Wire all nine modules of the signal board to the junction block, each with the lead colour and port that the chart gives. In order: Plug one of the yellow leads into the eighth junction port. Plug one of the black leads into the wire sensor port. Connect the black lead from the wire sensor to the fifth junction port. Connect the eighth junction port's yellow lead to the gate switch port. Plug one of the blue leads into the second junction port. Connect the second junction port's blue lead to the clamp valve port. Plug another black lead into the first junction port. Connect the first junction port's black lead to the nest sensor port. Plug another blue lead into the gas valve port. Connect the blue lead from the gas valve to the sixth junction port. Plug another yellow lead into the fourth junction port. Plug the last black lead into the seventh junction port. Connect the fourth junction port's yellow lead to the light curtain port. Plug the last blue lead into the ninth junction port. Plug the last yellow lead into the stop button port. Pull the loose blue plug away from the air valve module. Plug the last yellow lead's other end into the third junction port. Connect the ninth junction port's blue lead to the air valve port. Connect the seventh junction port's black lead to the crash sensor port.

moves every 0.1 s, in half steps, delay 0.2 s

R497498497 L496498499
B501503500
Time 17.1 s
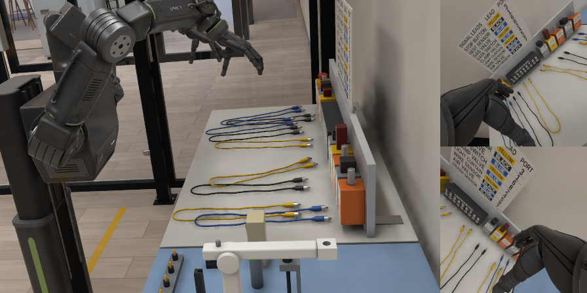C522 R505584595500600500600500490080t513490603i518589604m503590605r489590602l476588586e431542540 L477596694500600500400500510080t513510603i518411604m503410605r489410602l476412586e385573717

B505509500
R497500501 B510518499
L503502503 B516528499
B521537499
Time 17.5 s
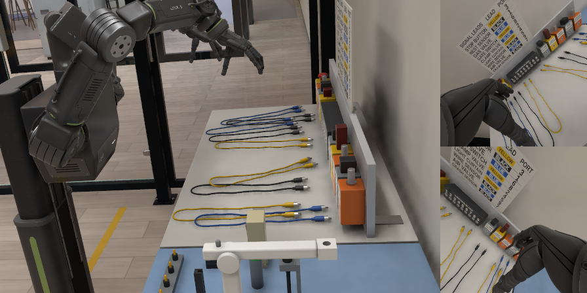C522 R506584596500600500600500490080t513490603i518589604m503590605r489590602l476588586e432542541 L478595696500600500400500510080t513510603i518411604m503410605r489410602l476412586e386573718

B525544499
B528550499
B530555499
B532558499
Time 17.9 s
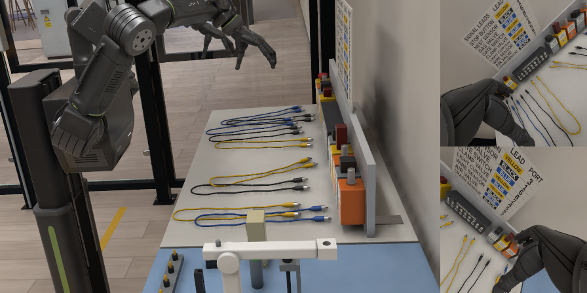C522 R517584612500600500599500490080t513490603i518589604m503590605r489590602l476588586e441543555 L490596711500600500401500510080t513510603i518411604m503410605r489410602l476412586e396573732

B533560498
B533560498
B533559498
B531556499
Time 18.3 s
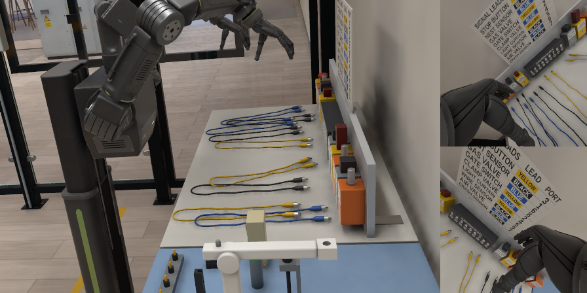C522 R533584634500600500599500489080t513490603i518589604m503590605r489590602l476588586e457543577 L506596734500600500401500511080t513510603i518411604m503410605r489410602l476412586e412573754

B528551499
B525545499
B521538499
B517530499
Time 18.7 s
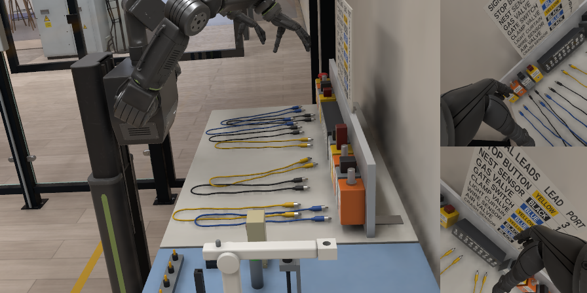C522 R548584655500600500599500489080t513490603i518589604m503590605r489590602l476588586e472542598 L521596755500600500401500511080t513510603i518411604m503410605r489410602l476412586e427573776

B512521499
B507512500
hold
hold
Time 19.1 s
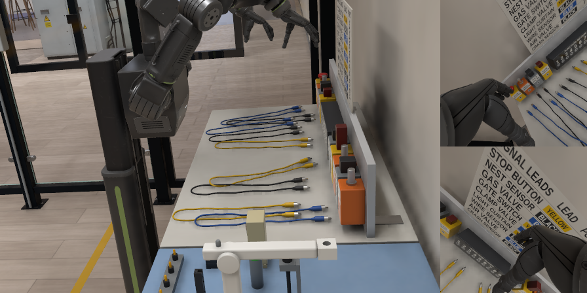C522 R556584666500600500599500489080t513490603i518589604m503590605r489590602l476588586e480542610 L529596765500600500401500511080t513510603i518411604m503410605r489410602l476412586e437573788

hold
hold
hold
R499498502 L499500502
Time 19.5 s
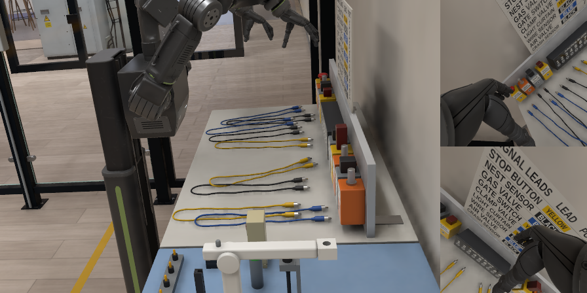C522 R555584665500600500599500489080t513490603i518589604m503590605r489590602l476588586e481542611 L529595764500600500401500511080t513510603i518411604m503410605r489410602l476412586e437573789

R497490497e500492500 L496488499e500490500
R496474494e500476500 L495472496e500476500
R495454496e501460503 L495454496e502458501
R496438499e503450503 L497438497e504448500
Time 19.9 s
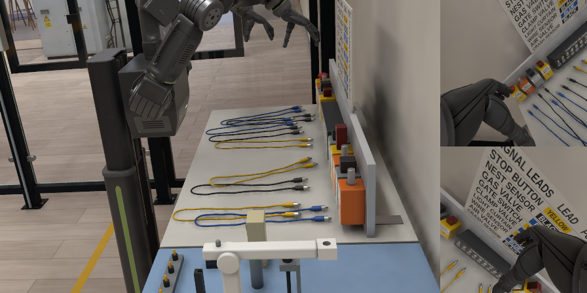C522 R556583666500600500599500489080t513490603i518589604m503590605r489590602l476588586e481542611 L529595765500600500401500511080t513510603i518411604m503410605r489410602l476412586e437573789

R498432499e503446503 L499432497e504442500
R498436499e501444503 L499434497e504442500
R497440497e501444503 L497440497e502444501
R497444497e501444503 L496444499e502446501
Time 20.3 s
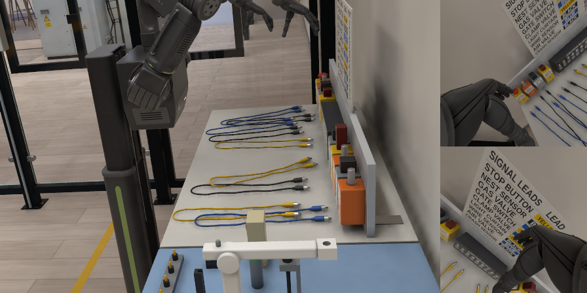C522 R556574666500600500599500489080t513490603i518589604m503590605r489590602l476588586e481535611 L529586765500600500401500511080t513510603i518411604m503410605r489410602l476412586e438565789

R497446497e502446501 L496446499e500446500
R497454497e502446501 L496452499e499448502
R496468499e502458501 L497468497e499460502
hold
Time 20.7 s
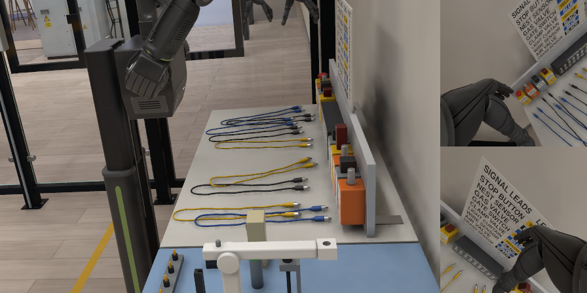C522 R556565666500600500599500489080t513490603i518589604m503590605r489590602l476588586e481526611 L529577765500600500401500511080t513510603i518411604m503410605r489410602l476412586e438556789

hold
L498496499
hold
R497498497
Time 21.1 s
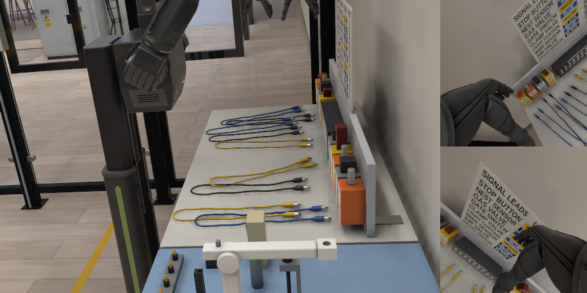C522 R556562666500600500599500489080t513490603i518589604m503590605r489590602l476588586e481520611 L529574765500600500401500511080t513510603i518411604m503410605r489410602l476412586e437551789

hold
R497498497 E496500
L497498497 E476501
E446502
E417503
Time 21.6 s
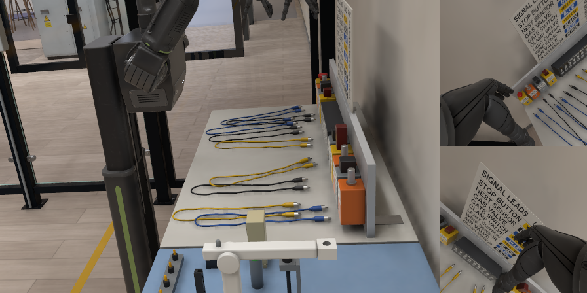C522 R556562666500600500599500489080t513490603i518589604m503590605r489590602l476588586e481520611 L529574765500600500401500511080t513510603i518411604m503410605r489410602l476412586e437551789

E404503
E413502
E442501
hold
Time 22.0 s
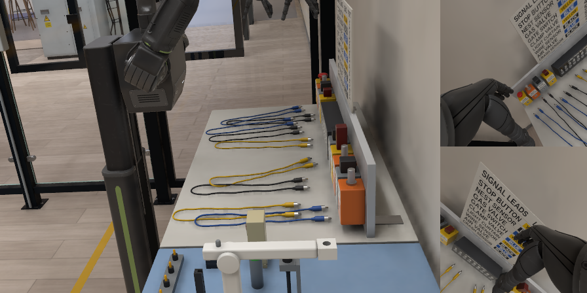C522 R556562666500600500599500489080t513490603i518589604m503590605r489590602l476588586e481520611 L529574765500600500401500511080t513510603i518411604m503410605r489410602l476412586e437551789

hold
hold
hold
hold
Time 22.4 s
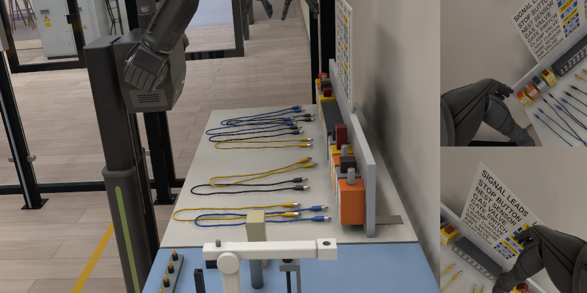C522 R556562666500600500599500489080t513490603i518589604m503590605r489590602l476588586e481520611 L529574765500600500401500511080t513510603i518411604m503410605r489410602l476412586e437551789

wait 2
Li499500500m500506500r500501500
Li498500500m500528495r500517501l501507503
Li496500500m501547477r501544490l503531505
Li496500500m502544463r502554464l506551489
Lm502525466r502538456l505547465
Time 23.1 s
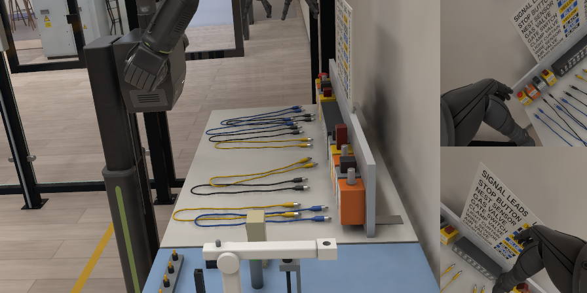C522 R556562666500600500599500489080t513490603i518589604m503590605r489590602l476588586e481520611 L529574765500600500401500511078t513510603i516411604m503428604r489420603l477416588e437551789

Lm502508481l504525460
Lm500502493l501504474
Lm500501495l500499493
Lm500500496r500499496l500499497
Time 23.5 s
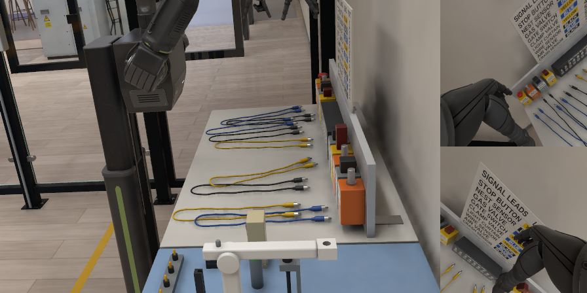C522 R556562666500600500599500489080t513490603i518589604m503590605r489590602l476588586e481520611 L529574765500600500401500511060t513511603i513412604m505463567r492467560l482468555e437551789

Ri499500500m500494500r500499500 Lr500499497
Ri497500500m500472495r500483501l501493503
Ri496500500m501453477r501456489l503469505 Lr500500499
Ri496500500m502456463r502447464l506449489
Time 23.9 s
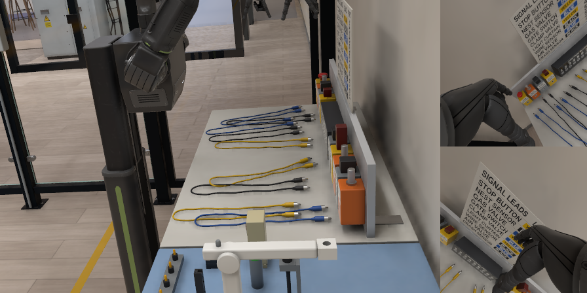C522 R556562666500600500599500489080t513490603i517589604m503586605r489589602l476588586e481520611 L529574765500600500401500511060t513511603i513412604m505463562r492466556l482467550e437551789

Rm502475466r502463455l505453465
Rr501486465l504476460
Rm500498493l501496474
Rm500499495r500500496l500500493
